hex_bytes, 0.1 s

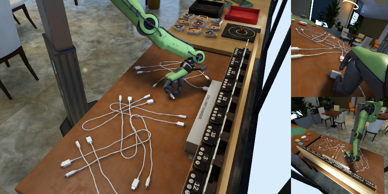R 129 720 856, -18 91 -37, -90 -30 -31, 9, tips 17 28 107, 18 60 108, 7 45 63, -10 43 56. Base. Camera 1536, 0 65 76, 100 -1 0

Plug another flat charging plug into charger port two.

7F480C7E37E680780CEE98008008008008008008008008008007E3811800800800
